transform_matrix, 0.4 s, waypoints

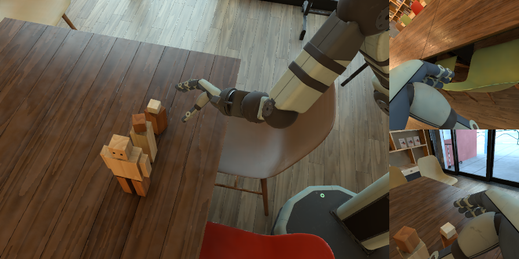R 479 -512 285, 76 -34 -56, -38 -92 4, 81, tips 12 -10 103, 18 89 104, 3 90 106, -11 91 102. L 599 348 315, 0 0 -100, -100 0 0, 81, tips 13 10 103, 18 -89 104, 3 -89 105, -11 -90 102. Camera 697 -112 901, -28 -44 -85, -85 53 1
right matrix: 0.531 -0.383 0.756 0.479 -0.187 -0.923 -0.337 -0.512 0.826 0.037 -0.562 0.285; gripper: 0.081; thumb: 0.012 -0.010 0.103; index: 0.018 0.089 0.104; middle: 0.003 0.090 0.106; ring: -0.011 0.091 0.102
left matrix: 0.000 -1.000 -0.002 0.599 -1.000 0.000 0.000 0.348 0.000 0.002 -1.000 0.315; gripper: 0.081; thumb: 0.013 0.010 0.103; index: 0.018 -0.089 0.104; middle: 0.003 -0.089 0.105; ring: -0.011 -0.090 0.102

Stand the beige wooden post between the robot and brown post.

done
